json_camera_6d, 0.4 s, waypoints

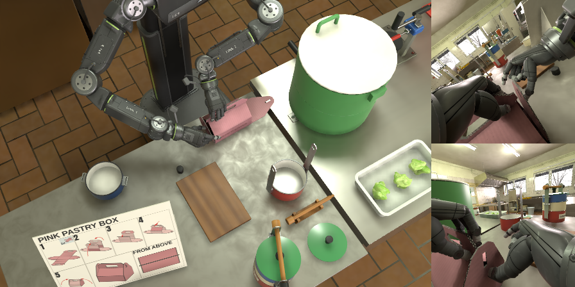R -18 -43 1728, 67 -14 73, 68 49 -54, 43, tips 10 2 104, 12 80 105, 5 37 62, -8 34 55, -18 33 50. L -12 -97 1740, -2 66 75, -43 -68 59, 0, tips 13 -36 103, 19 -47 105, 4 -46 104, -10 -46 101, -23 -44 92. Base. Camera 1628, -1 -44 -90
{"right": {"position": [-0.018, -0.043, 1.728], "rotation": [0.283, -0.857, -0.430, 0.684, 0.495, -0.536], "gripper": 0.043, "thumb": [0.010, 0.002, 0.104], "index": [0.012, 0.080, 0.105], "middle": [0.005, 0.037, 0.062], "ring": [-0.008, 0.034, 0.055], "little": [-0.018, 0.033, 0.050]}, "left": {"position": [-0.012, -0.097, 1.740], "rotation": [-0.901, 0.317, -0.297, -0.434, -0.681, 0.590], "gripper": 0.000, "thumb": [0.013, -0.036, 0.103], "index": [0.019, -0.047, 0.105], "middle": [0.004, -0.046, 0.104], "ring": [-0.010, -0.046, 0.101], "little": [-0.023, -0.044, 0.092]}, "base": [0.000, 0.000, 0.000]}

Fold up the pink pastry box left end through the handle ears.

{"right": {"position": [-0.014, -0.045, 1.728], "rotation": [0.283, -0.857, -0.431, 0.684, 0.495, -0.536], "gripper": 0.043, "thumb": [0.010, 0.003, 0.104], "index": [0.012, 0.080, 0.105], "middle": [0.005, 0.037, 0.062], "ring": [-0.008, 0.034, 0.056], "little": [-0.018, 0.033, 0.050]}, "left": {"position": [-0.012, -0.095, 1.743], "rotation": [-0.901, 0.317, -0.296, -0.434, -0.683, 0.588], "gripper": 0.000, "thumb": [0.012, -0.052, 0.096], "index": [0.017, -0.034, 0.099], "middle": [0.004, -0.040, 0.101], "ring": [-0.010, -0.044, 0.100], "little": [-0.023, -0.045, 0.092]}, "base": [0.000, 0.000, 0.000]}
